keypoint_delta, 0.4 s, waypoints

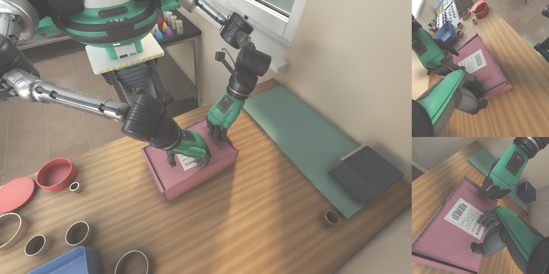R -60 446 248, -19 98 -10, 87 21 44, 51, tips 15 14 124, 21 80 126, 3 80 125, -12 80 122, -27 82 109. L 47 453 363, 16 98 12, 78 -20 59, 16, tips 15 -30 125, 21 -61 125, 4 -62 125, -13 -64 121, -28 -66 110. Base. Camera 1397, 0 81 59, 100 0 0

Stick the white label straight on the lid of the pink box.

R490506517493497496500500500t500500500i500503500m501501500r500500500l500500500 L501510499504499506497501500t500500500i501495501m500497501r500500500l500500500 B500500500
